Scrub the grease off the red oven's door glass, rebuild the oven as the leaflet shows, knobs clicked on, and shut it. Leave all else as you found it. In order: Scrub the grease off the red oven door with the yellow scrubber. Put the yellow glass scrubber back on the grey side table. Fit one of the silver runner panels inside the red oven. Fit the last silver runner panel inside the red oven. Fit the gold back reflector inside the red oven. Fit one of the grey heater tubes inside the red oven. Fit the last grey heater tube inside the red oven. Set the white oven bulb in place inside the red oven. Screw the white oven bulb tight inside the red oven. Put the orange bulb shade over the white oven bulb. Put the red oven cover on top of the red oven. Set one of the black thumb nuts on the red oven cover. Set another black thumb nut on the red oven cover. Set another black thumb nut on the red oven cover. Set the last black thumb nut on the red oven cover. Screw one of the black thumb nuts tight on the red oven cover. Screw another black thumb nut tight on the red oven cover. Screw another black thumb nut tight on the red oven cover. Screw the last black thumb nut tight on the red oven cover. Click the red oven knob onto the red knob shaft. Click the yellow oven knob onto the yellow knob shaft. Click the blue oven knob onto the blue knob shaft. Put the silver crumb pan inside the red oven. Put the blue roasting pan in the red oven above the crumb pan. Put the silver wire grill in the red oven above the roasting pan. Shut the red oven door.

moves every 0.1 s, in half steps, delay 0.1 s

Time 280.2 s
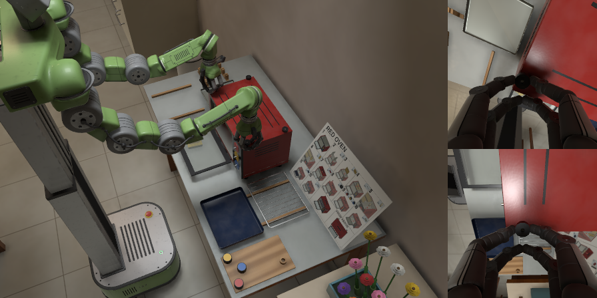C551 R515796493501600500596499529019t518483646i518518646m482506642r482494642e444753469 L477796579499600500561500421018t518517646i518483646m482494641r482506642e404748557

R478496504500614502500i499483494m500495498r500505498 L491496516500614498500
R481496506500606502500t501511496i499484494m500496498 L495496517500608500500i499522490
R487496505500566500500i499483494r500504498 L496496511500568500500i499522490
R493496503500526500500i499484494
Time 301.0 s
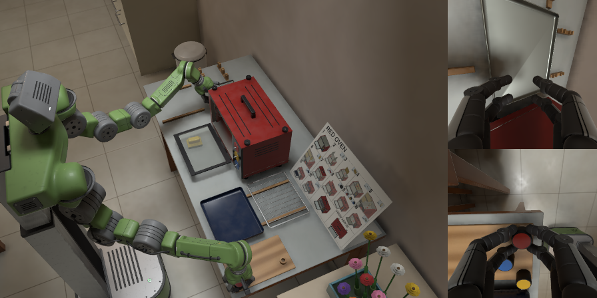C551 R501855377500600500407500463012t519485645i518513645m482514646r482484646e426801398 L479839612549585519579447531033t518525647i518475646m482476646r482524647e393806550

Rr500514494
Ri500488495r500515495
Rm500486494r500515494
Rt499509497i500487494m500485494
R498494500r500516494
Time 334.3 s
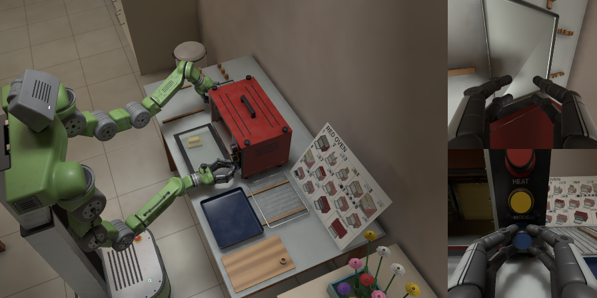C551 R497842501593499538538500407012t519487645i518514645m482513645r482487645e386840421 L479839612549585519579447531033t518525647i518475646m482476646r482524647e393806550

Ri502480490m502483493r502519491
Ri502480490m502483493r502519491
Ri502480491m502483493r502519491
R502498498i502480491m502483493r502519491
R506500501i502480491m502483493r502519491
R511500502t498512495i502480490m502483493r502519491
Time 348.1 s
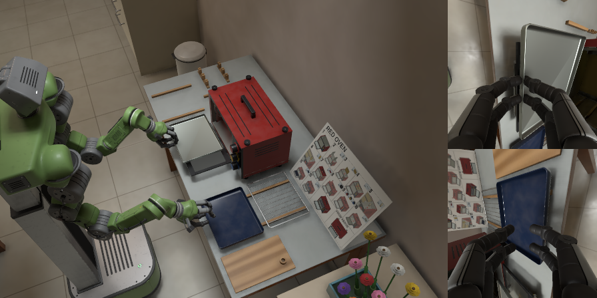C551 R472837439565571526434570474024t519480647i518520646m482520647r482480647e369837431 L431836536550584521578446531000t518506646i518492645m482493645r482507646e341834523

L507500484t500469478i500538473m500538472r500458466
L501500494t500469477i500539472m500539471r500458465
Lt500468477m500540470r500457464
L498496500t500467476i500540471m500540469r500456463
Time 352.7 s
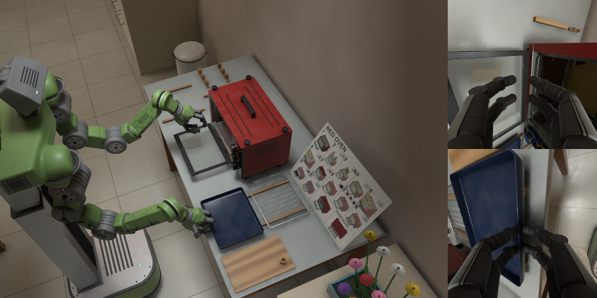C551 R472856438549585520421553469000t519494646i518507645m482507645r482493646e372837431 L458830557554582518576443530020t518518646i518482646m482482646r482518646e365826532

R496478499 L385466559504498499500
R493460497499500496500 L388466563504498499500
R485440495501500496500 L391468570502498500500
R475428497501500496500 L397472577502498498500
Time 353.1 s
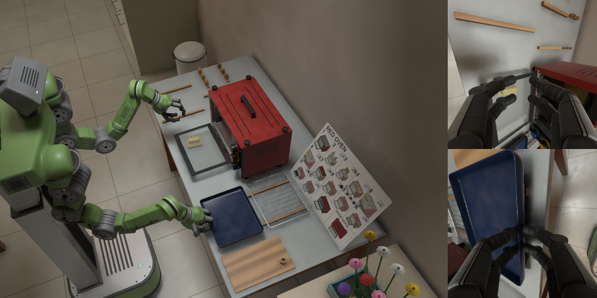C551 R471852438549585520421553469000t519494646i518507645m482507645r482493646e373836431 L434823569556580520575441530020t518518646i518482646m482482646r482518646e351828535

R461428522 L406478582504498497500
R452436554 L418482583
R451454581 L440486567502500500500
R454472597 L462492544502500500500
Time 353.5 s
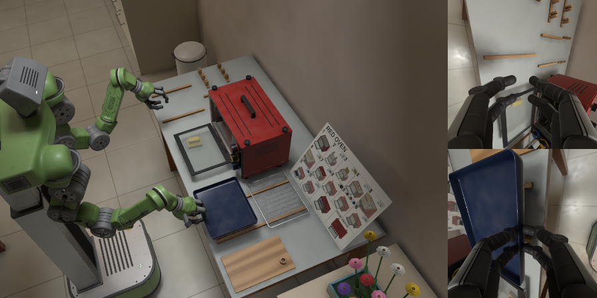C551 R464838443550584520422554469000t519494646i518507645m482507645r482493646e372833432 L415817586557579522573439530020t518518646i518482646m482482646r482518646e343827539

R455484603 L479496527
R455486603 L488496513
R455488603 L493496503
R455488603 L496498501
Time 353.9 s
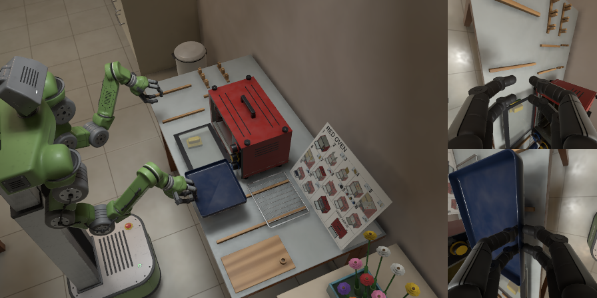C551 R455834464550584519422554469000t519494646i518507645m482507645r482493646e369832434 L409816593558579522573438529020t518518646i518482646m482482646r482518646e341826542

R455488603
R455488603
R455488603
R455486603t500533476i500456464m500456464r500546458
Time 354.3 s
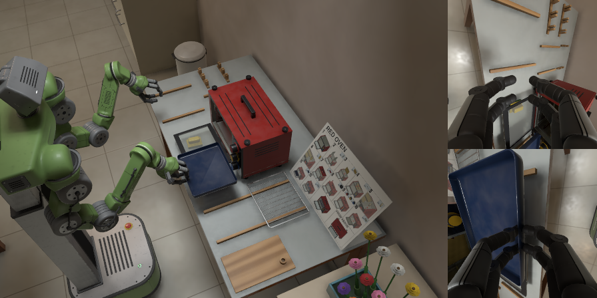C551 R446832486550584519422554469000t519494646i518507645m482507645r482493646e370831438 L409816593557579522573438529020t518518646i518482646m482482646r482518646e341826542

R459488602
R463490601
R474492595
R484496585
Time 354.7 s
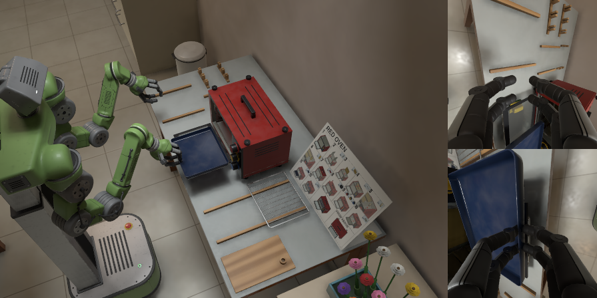C551 R438830509550584519422554469000t519494646i518507645m482507645r482493646e373828448 L409816593557579523573438529020t518518646i518482646m482482646r482518646e341826542

R494498564
R499498545
R499500525
R500498512
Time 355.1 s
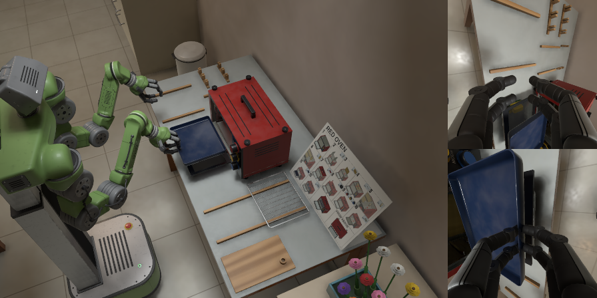C551 R436830524550584519422554469000t519494646i518507645m482507645r482493646e376825459 L409816594557579522573438529020t518518646i518482646m482482646r482518646e341826542

hold
hold
R500498498
R500498498502500498500
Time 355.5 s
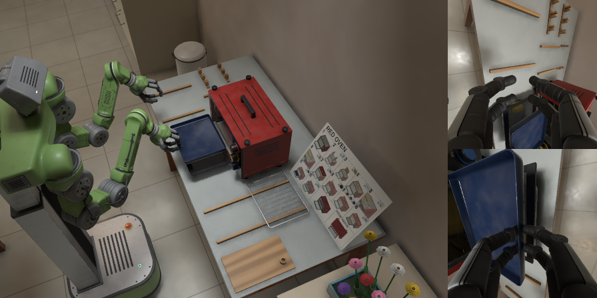C551 R436830526550584520422554469000t519494646i518507645m482507645r482493646e377825460 L409816594557579522573438529020t518518646i518482646m482482646r482518646e341826542

hold
R497496496502500498500
hold
hold
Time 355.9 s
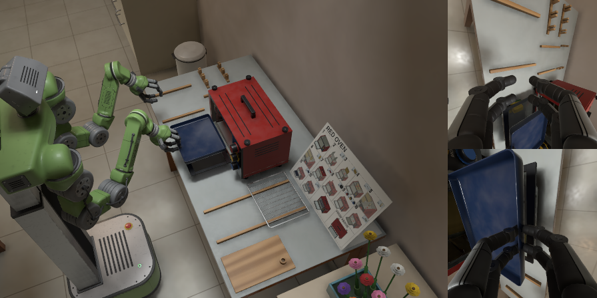C551 R436830526551584520422554469000t519494646i518507645m482507645r482493646e377825460 L409816594557579522573438529020t518518646i518482646m482482646r482518646e341826542

hold
hold
R499496496i500456465r500546457 L499498496
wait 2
L497498496
hold
R509496502502498500500
R526494509501496504500
R537494513501494506500
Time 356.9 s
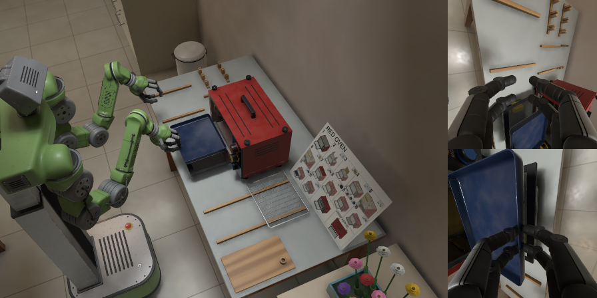C551 R437830526550584521422554469000t519494646i518507645m482507645r482493646e377825460 L409816593557579522573438529020t518518646i518482646m482482646r482518646e341826542

R542496514
R542496514502498502500
R542496514502500500500
R549496519
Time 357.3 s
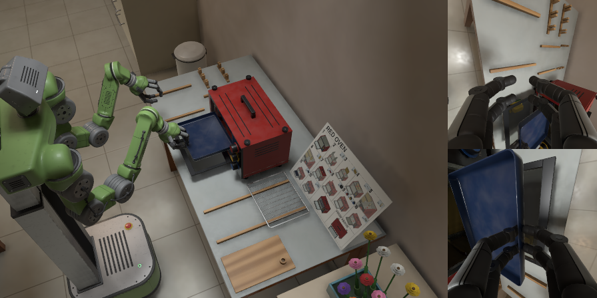C551 R446830530546586522421551466000t519494646i518507645m482507645r482493646e383823464 L409816593557579522573438529020t518518646i518482646m482482646r482518646e341826542

R564498524
R575498530
R579498531
R581496531i500457466m500456465r500546456
